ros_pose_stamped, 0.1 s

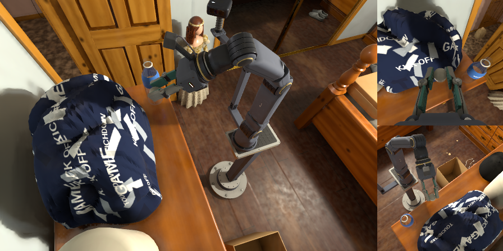R 508 -19 1531, 77 -29 -57, -36 -93 -1, 28. Camera 541 315 1920, -17 -46 -87, -94 33 1
pose: {position: {x: 0.5076, y: -0.0190, z: 1.5308}, orientation: {x: 0.871, y: -0.166, z: 0.455, w: 0.081}}
gripper: {position: 0.0284}

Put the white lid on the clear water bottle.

pose: {position: {x: 0.5059, y: -0.0694, z: 1.5368}, orientation: {x: 0.861, y: -0.217, z: 0.447, w: 0.112}}
gripper: {position: 0.0015}
